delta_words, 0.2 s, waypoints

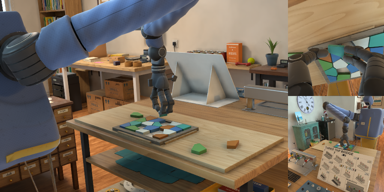R 47 434 1526, 1 100 -1, 37 -1 -93, 40, tips 0 -32 159, 15 31 160, -15 31 160. Camera 1341, -1 23 97, 100 6 0

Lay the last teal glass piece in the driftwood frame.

R left 8 near 24 cw 22 close 15t500505498i500496498m500495498
